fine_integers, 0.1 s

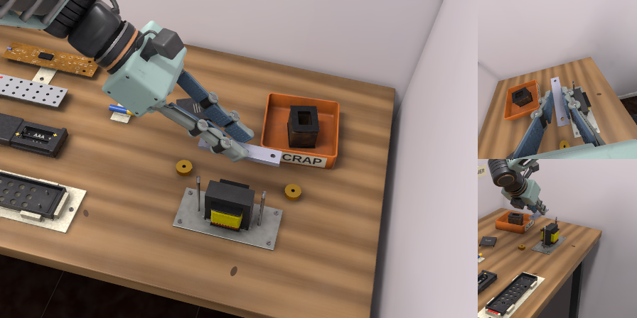R 580 -111 127, 14 -76 -63, -98 -19 0, 21. Camera 117 -292 727, 57 21 -79, 41 -91 6
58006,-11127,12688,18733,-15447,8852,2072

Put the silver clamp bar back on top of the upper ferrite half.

54228,-11859,12555,18659,-15445,8787,1031
